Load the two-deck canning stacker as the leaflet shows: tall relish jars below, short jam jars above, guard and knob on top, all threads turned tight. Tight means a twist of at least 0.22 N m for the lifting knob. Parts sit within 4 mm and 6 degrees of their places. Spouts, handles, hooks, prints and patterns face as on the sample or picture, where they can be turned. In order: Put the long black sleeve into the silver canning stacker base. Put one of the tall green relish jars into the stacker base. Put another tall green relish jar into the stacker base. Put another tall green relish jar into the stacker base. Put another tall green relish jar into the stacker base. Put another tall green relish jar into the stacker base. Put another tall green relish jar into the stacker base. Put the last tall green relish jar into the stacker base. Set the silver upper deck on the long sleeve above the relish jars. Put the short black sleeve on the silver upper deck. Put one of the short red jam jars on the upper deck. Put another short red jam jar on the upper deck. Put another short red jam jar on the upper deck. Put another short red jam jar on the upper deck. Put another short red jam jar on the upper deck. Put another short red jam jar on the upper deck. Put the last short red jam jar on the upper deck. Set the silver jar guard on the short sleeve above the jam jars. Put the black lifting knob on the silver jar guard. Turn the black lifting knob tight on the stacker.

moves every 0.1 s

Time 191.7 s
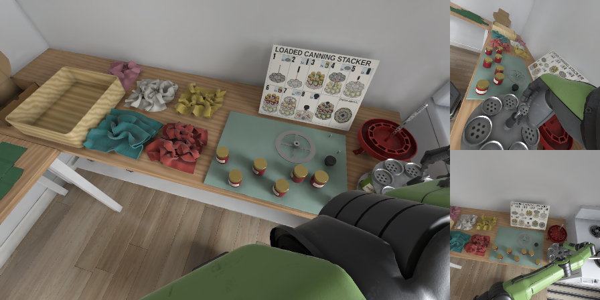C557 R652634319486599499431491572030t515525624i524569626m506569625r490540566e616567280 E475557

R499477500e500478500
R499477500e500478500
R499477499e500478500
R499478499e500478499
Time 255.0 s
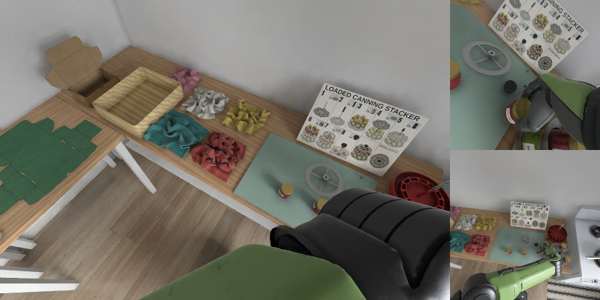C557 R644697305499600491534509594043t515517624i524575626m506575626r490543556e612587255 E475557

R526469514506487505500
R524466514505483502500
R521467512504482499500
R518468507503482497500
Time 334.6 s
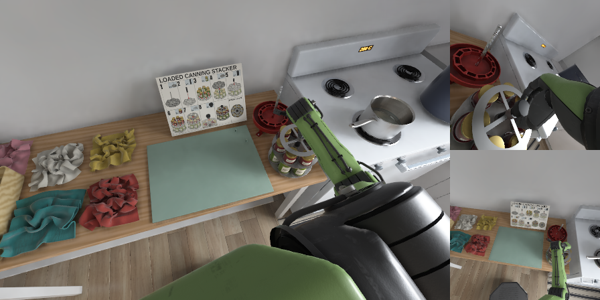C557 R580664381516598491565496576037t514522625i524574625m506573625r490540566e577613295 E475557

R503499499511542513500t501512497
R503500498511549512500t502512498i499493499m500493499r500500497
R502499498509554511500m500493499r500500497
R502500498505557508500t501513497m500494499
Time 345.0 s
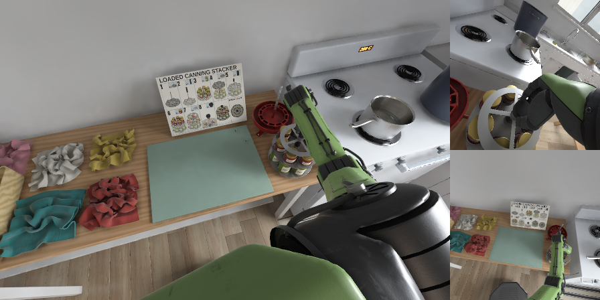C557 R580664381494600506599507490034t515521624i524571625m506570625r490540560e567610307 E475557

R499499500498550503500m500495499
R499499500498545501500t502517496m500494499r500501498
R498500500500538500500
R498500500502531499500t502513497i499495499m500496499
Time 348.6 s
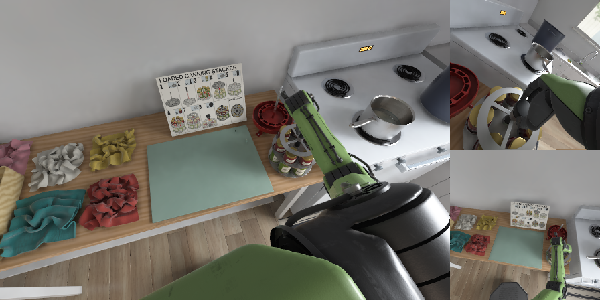C557 R580664381496600503598503519034t515522624i524572626m506571624r490540561e571612301 E475557

R500500499500557506500t502514497r500500497
R499500500498552504500t502516497i499493498
R499500500498546502500r500501497
R499500500499540501500t501517496i499492498m500494499
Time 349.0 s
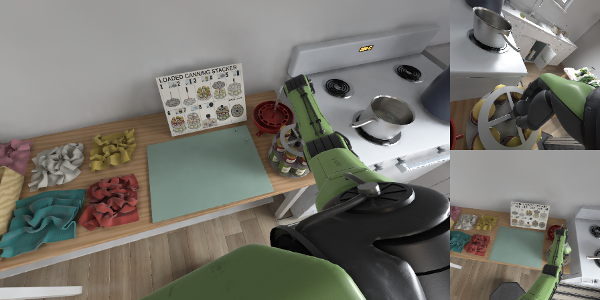C557 R580664381494600506585509448034t515522624i524571625m506571624r490540558e559603318 E475557

R498500500501535499500r500501498
R498500499502525498500t501509498i499496499m500497499r499500500
R499500500502513499500t500499500i499500500m500499500r500499501
R500500500500498500500t500498500i500501500m500502500
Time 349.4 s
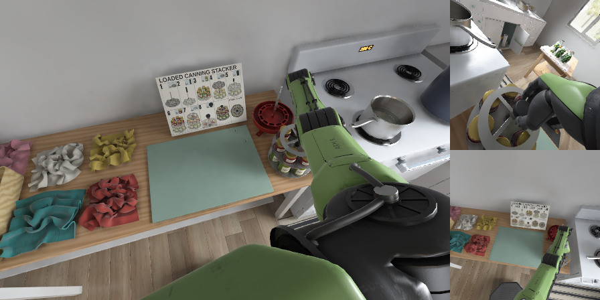C557 R580664381498600509560508420035t516522624i524572625m506571624r490541557e554593327 E475557

R500500500499482502500t500497500i500503500m500503500
R501501501499469502500t500497500i500503500m500504500
R502501501500461501500t500494500i500506500m500506500r500500502
R502500500502455499500i500506500m500505501r500500505
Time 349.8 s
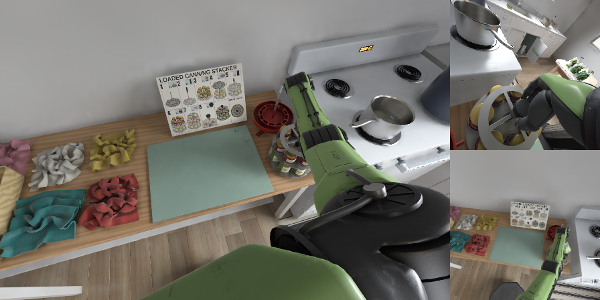C557 R580664381494600506585509447044t516518624i524576625m506576624r490540558e559603318 E475557

R501500499502449497500i500503500r500500505
R499500500501445495500r500500505
R498499501497443493500
R496500502493444491500r500500502
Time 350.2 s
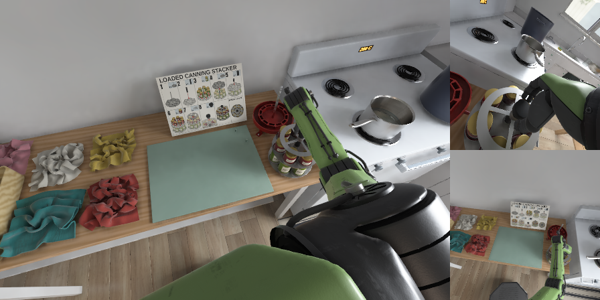C557 R580664381497600502598503521050t515514624i524579625m506579625r490540564e571612301 E475557

R496500503490447488500
R496501503489453487500t500505500i500495500m500495500r500500501
R497501502490462488500
R497501501493472490500t499505500i500495500m500495500
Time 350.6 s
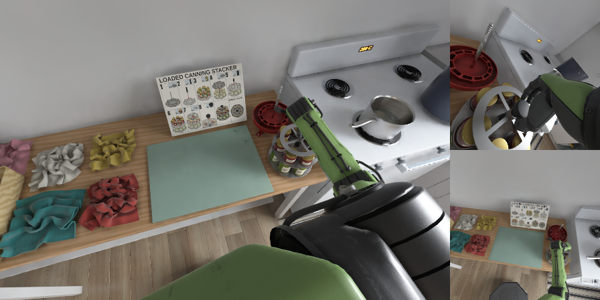C557 R580664381517598491563496577044t516517624i524576625m506575625r490540566e577613294 E475557

Rt499504500i500495500m500495500
R499500500499496499500t500504500i500495500m500495500
Rt500504500i500495500m500495500
R500501499501505502500t500501500i500499500m500499500
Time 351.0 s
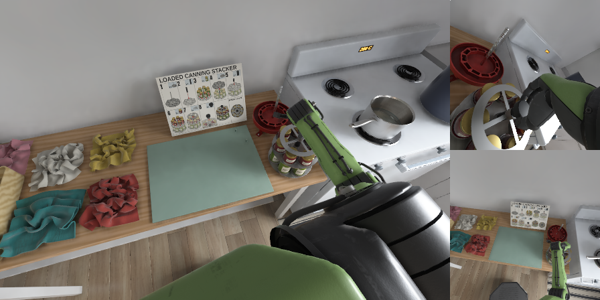C557 R580664381522597491553496585036t515520625i524572625m506571626r490540566e578613293 E475557

R500500499504516506500t501508498i499497499m500497498r500500499
R501500498507528510500t502515497i499494499m500494498r500500497
R502500498509539512500t502517496i499492498m500491497
R503500498511546513500i499491498r500500497
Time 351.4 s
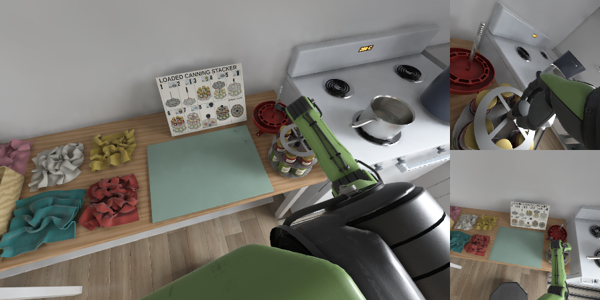C557 R580664381508600494579497561034t515523624i524572625m506572625r490540563e576613296 E475557

R502500498510552512500i499490498m499490497r500500497
R501500498507556510500
R501500499503558507500r500500497
R499500499499555505500
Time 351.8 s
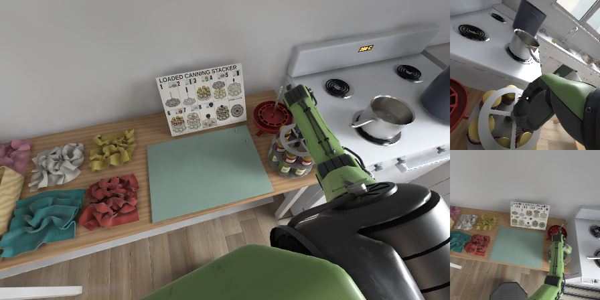C557 R580664381494600505600506499034t515522624i524571625m506570624r490540561e566610307 E475557

R498499500498548503500t501518496i498493499m500493499r500501497
R498500500498542502500
R498500500500536500500
R498500500502531499500t500514497i499494499m500494499r500501499
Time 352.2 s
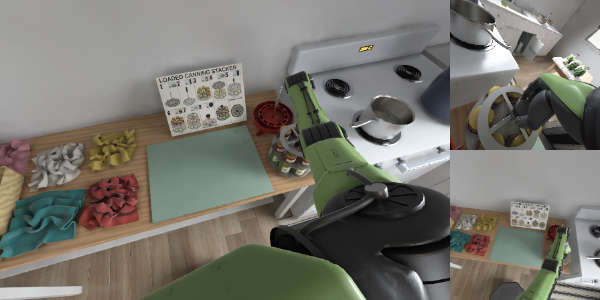C557 R580664381495600507573508433034t516522624i524571625m506570625r490541557e556599322 E475557

R498500500502521499500t500505499i500497499m500498499r499500500
R498500500502510500500t500499500i500501500m500501500r500500501
R499500501501502500500t500498500i500502500m500502500r500499501
Rt499497500i500503500m500504500
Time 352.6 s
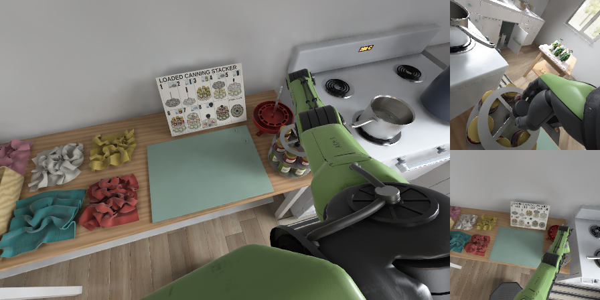C557 R580664381498600509559508420036t516520625i524572625m506571624r490541558e553593327 E475557

Rt499496500i500504500m500504500
R500500501t499494500i500507500m500507500r500500503
Rt500496500r500499505
Ri500503500m500504501r500499506
